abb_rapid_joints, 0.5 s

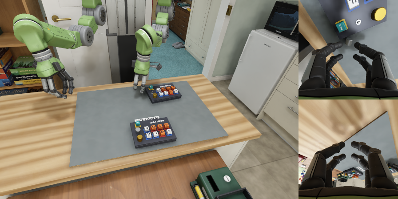R joints 24 -9 66 61 132 152 -46, 501 -320 112, 14 21 -97, -82 57 1, 14, tips 18 -15 146, 18 15 147, -18 15 146, -18 -15 146. L joints -26 -25 70 66 130 142 -44, 411 10 55, -3 -10 -99, 96 -28 0, 28, tips 18 22 147, 18 -22 147, -18 -22 147, -18 22 147. Torso joints 728. Base. Camera 1118 -107 546, -76 18 -63, 20 98 4
T_ROB_R: MoveAbsJ [24.5,-8.8,65.8,60.6,132.2,152.4,-46.3], vmax, fine, tool0;
T_ROB_R: g_MoveTo 13.5;
T_ROB_R: Set_thumb [18.4,-14.8,146.0];
T_ROB_R: Set_index [18.4,14.7,146.7];
T_ROB_R: Set_middle [-18.4,15.3,146.2];
T_ROB_R: Set_ring [-18.4,-14.9,146.2];
T_ROB_L: MoveAbsJ [-25.8,-24.6,70.1,65.6,130.4,142.4,-43.8], vmax, fine, tool0;
T_ROB_L: g_MoveTo 28.0;
T_ROB_L: Set_thumb [18.1,21.9,146.6];
T_ROB_L: Set_index [18.4,-22.0,146.8];
T_ROB_L: Set_middle [-18.4,-21.8,146.8];
T_ROB_L: Set_ring [-18.4,21.9,146.6];
Set_torso [727.9];
Set_base [0.0,0.0,0.0];

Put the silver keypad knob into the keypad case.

T_ROB_R: MoveAbsJ [30.1,-1.6,65.1,50.9,133.0,151.0,-58.4], vmax, fine, tool0;
T_ROB_R: g_MoveTo 13.4;
T_ROB_R: Set_index [18.4,14.6,146.7];
T_ROB_R: Set_middle [-18.4,15.2,146.3];
T_ROB_R: Set_ring [-18.4,-15.6,146.3];
T_ROB_L: MoveAbsJ [-26.5,-22.5,63.9,67.2,134.9,136.5,-39.7], vmax, fine, tool0;
T_ROB_L: g_MoveTo 28.3;
T_ROB_L: Set_thumb [18.0,22.0,146.5];
T_ROB_L: Set_index [18.4,-22.4,146.8];
T_ROB_L: Set_middle [-18.4,-21.9,146.8];
T_ROB_L: Set_ring [-18.4,22.0,146.6];
Set_base [0.1,0.1,0.0];
